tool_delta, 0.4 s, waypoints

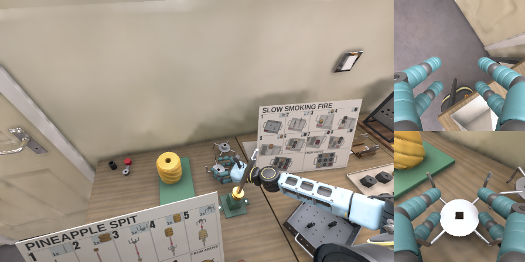R 96 638 379, -72 48 50, 57 0 82, 45, tips 19 -30 131, 19 30 131, -19 34 131, -19 -34 132. L -580 349 62, -33 94 13, 38 0 92, 44, tips 18 30 131, 19 -30 131, -19 -30 131, -19 30 131. Base. Head -13 47. Camera 688, 0 73 68, 100 0 0

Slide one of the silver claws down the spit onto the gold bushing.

R517500491500500500501t500500501i500500500m500490499r500510498 L500499500500500500499t500500500i500500500m500500500r500501500 B500500500
